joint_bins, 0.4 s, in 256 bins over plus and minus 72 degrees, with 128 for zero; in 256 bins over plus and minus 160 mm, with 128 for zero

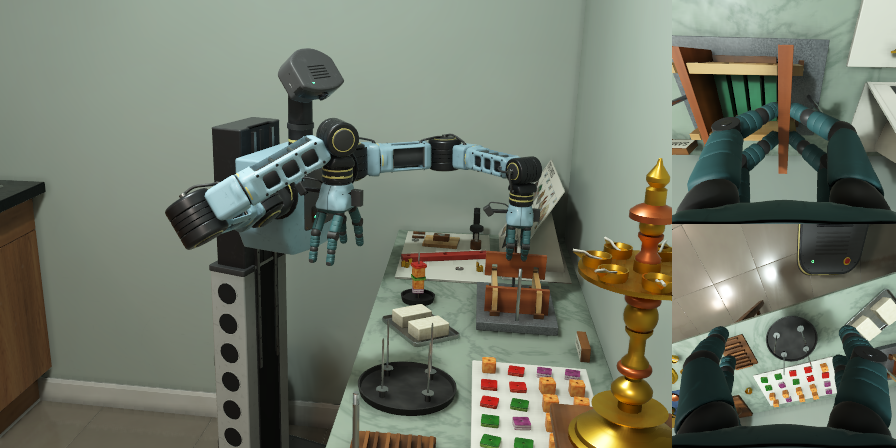R joints 133 84 -98 125 -64 116 137, 319 -328 294, 0 0 -100, 0 100 0, 112, tips 19 -66 131, 19 66 131, -19 66 131, -19 -66 131. L joints 92 47 -90 84 -88 93 144, 537 259 135, -1 0 -100, -30 95 1, 5, tips 19 11 129, 19 -10 130, -19 -11 130, -19 10 130. Torso joints 649. Base. Camera 969 -1607 776, -43 85 -29, 89 45 0

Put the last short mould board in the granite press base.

128 128 128 128 128 128 128 255 128 128 128 128 128 128 128 128 128 128 128 128 126 128 127 128 127 126 128 0 128 128 128 128 128 128 128 128 128 128 128 128 128 128 128 128
